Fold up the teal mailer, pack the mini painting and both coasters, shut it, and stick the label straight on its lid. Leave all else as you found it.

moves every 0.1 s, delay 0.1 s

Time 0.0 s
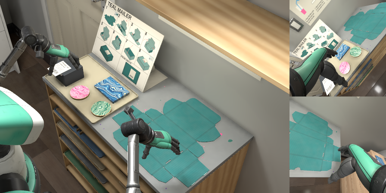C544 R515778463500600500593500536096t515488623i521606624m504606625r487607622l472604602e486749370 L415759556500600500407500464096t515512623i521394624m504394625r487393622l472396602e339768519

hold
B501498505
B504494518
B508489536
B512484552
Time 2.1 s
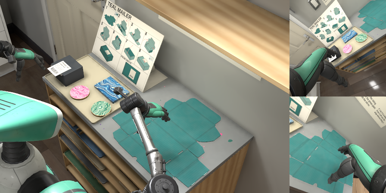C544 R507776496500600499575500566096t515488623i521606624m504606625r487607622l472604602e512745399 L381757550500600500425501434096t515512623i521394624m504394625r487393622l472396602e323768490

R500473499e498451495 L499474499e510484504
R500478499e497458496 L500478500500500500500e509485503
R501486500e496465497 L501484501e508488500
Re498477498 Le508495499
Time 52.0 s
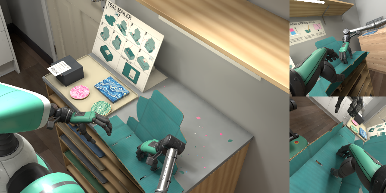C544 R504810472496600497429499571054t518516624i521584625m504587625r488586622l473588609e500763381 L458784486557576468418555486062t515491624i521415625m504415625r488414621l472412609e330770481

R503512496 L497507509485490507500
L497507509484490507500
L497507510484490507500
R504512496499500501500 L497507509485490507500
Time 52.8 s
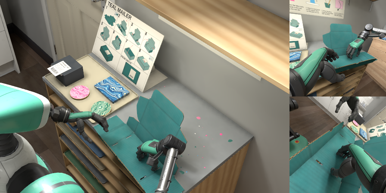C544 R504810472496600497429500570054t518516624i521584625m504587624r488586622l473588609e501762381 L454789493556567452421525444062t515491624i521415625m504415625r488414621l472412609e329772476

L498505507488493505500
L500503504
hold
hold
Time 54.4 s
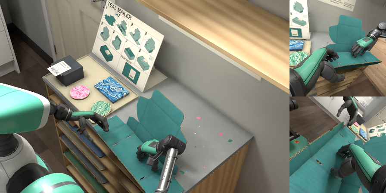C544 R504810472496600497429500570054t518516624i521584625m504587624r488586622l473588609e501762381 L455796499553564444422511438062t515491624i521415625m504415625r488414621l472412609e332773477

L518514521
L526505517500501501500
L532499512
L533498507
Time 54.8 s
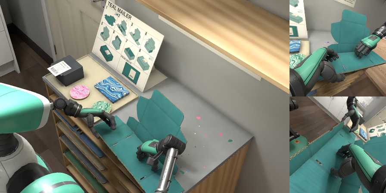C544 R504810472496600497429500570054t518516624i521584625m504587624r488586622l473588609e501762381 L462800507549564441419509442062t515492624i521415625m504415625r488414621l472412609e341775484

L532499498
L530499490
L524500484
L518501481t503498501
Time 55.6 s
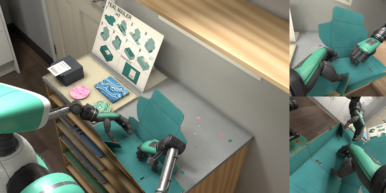C544 R504810472496600497429500570054t518516624i521584625m504587624r488586622l473588609e501762381 L479799499549564441419509442060t515490625i521415625m504415625r488414621l472412609e356780485

L488501520t501501500
L484501526t500502500
L484501530
L487500531500500501500t499502500
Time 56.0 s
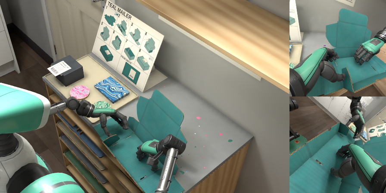C544 R504810472496600497429500570054t518516624i521584625m504587624r488586622l473588609e501762381 L473799507549564441419509442061t516491624i521415625m504415625r488414621l472412609e353778487

L492499533503500506500
L497499533506500511500
L502501531507499513500t499500500
L506504527505499511500
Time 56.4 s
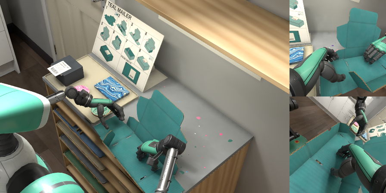C544 R504810472496600497429500570054t518516624i521584625m504587624r488586622l473588609e501762381 L469799520543572445419505442062t516492624i521415625m504415625r488414621l472412609e353774493

R503510497 L510509519503500507500
R502508498 L512513512
R502506499 L508514505
R501504499 L502512501
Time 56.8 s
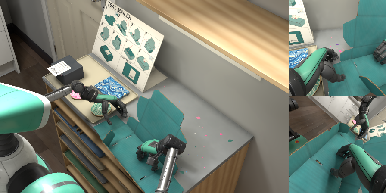C544 R504810472496600497429500570054t518516624i521584625m504586624r488586622l473588609e501762381 L472803527537577448418500442062t515492624i521415625m504415625r488414621l472412609e360772498

L496508497
L493503494
L491500493
L491500493
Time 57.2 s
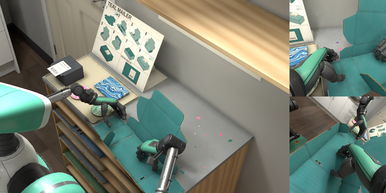C544 R504810472496600496428500570057t517513625i521584625m504586625r488586622l473588609e501762381 L471806526537577448419500442062t515492624i521415625m504415625r488414621l472412609e359773497

L492500494
R502504499 L492501494
L492501494
L493500495
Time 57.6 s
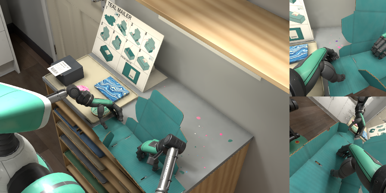C544 R504810472496600496428500570058t516512625i521584625m504585624r488586622l473588609e501762381 L467806523537577448419500442062t515492624i521415625m504415625r488412621l472412609e354773495

R501506499 L499498499
R501508499 L506494504r500503500
R502509499 L513490509r500502500
R502511499 L517488512r500500501
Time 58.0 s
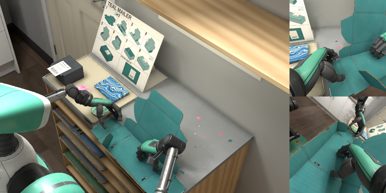C544 R504810473496600496428500570058t516511624i521584625m504584624r488586622l473588609e500762381 L467804523537577448419500442062t515492624i521415625m504415625r488414621l472412609e353772495

L519487513r500499500
L518488512
L512493508
hold
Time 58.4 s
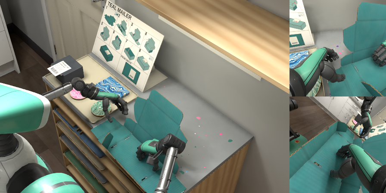C544 R504810473497600496428500570059t516510624i521584625m504584624r488586622l473588609e500762382 L473799528537577448418500442062t515492624i521415625m504415625r488414622l472412609e361771499

hold
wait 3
L501501502
hold
hold
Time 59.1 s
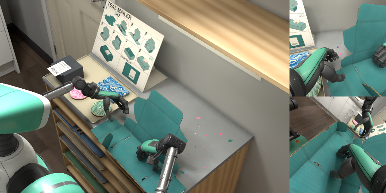C544 R504810473497600496428500570059t517510624i521584625m504584624r488586622l473588609e500762382 L474798528537577448419500442062t515492624i521415625m504415625r488414621l472412609e362771499

hold
L505503505493498501500
L508505509486495502500
L510506511483494503500
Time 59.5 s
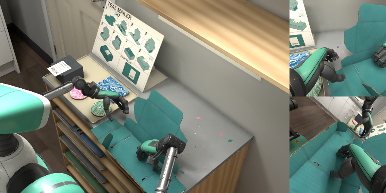C544 R504810473497600496428500570059t516510624i521584625m504584624r488586622l473588609e500762382 L474799529537576446419498441062t515492624i521415625m504415625r488414621l472412609e363771499

L510506508484495504500
L514504495489497503500
L516502482
L510500474
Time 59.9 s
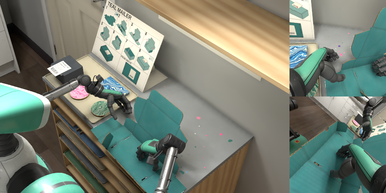C544 R504810473497600496428500570059t517510624i521584625m505584624r488586622l473588609e500762382 L478800531539564434423482438062t515492624i521415625m504415625r488414621l472412609e371771500

L500499472500500500500
L488498473
L482497474
L486497472
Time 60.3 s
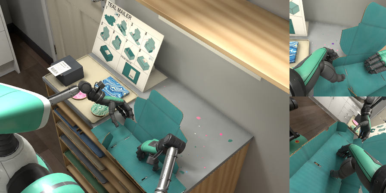C544 R504810473497600496428500570059t517510624i521584625m505584624r488586622l473588609e500762382 L478799519539564434424482438062t515492624i521414625m504415625r488414621l472412609e366773497

L496498469
L506499471
L513500475i501503501
L517501478
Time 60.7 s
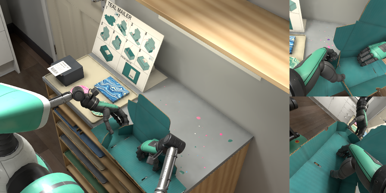C544 R504810473497600496428500570059t517510624i521584625m504583624r488586622l473588609e500762382 L475798508539564434424482437063t515491624i520413625m504414625r488414621l472412609e359775494

L519501481i502503501
L521502485
L521502490i501500500
L515502495i500499499
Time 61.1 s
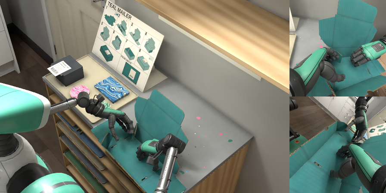C544 R504810473497600496428500570059t517510624i521584625m504584624r488586622l473588609e500762382 L482798500539564433424482438061t515492625i522417626m504414625r488414621l472412609e363777492

Li500498499
Li499498500
hold
hold
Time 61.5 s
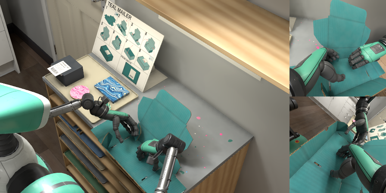C544 R504810473497600496428500570059t517510624i521584625m504584624r488586622l473588609e500762382 L485798498539564433424482438062t515492625i522415625m504415625r488414621l472412609e367778492

L491501511
L481501521t500498500i500502500m500502501r500503500l500503500
L476501528t500492500i500507500m500508501r500508500l500508500
L477500528t500488500i500510500m500512500r500512500l500512500
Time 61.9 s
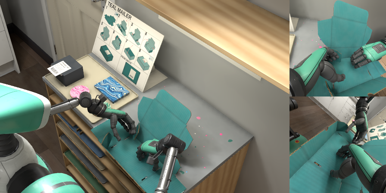C544 R504810473497600496428500570059t517510624i521584625m504584624r488586622l473588609e500762382 L481798502539564433424482438061t515491625i521415626m504415625r488414621l472413609e363777493

L479500529t500489500i500511500m500512500r500512500l500510500
L480502527500500500500t500496500i500505500m500506500r500505500l500504500
L483502513502500497500t500497500i500505500m500503500r500504500l500503500
L487502496505500494500i500503499m500502499
